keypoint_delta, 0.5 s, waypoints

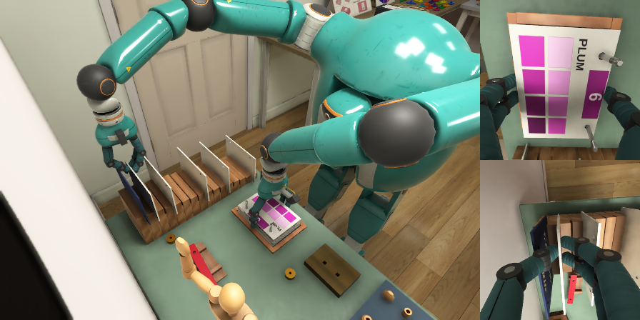R -289 520 541, 1 100 0, 79 -1 61, 0, tips 0 -9 146, 12 8 147, -12 8 148. L 77 674 509, 0 100 -2, -78 -1 -62, 101, tips 0 61 145, 12 -57 146, -12 -57 146. Base. Camera 1472, -1 68 73, 100 1 0

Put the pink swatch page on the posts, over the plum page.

R500500500500501500500501500t500526483i500479489m500478488 L500504500511500509487500490t500495501i500503501m500504500 B500500500
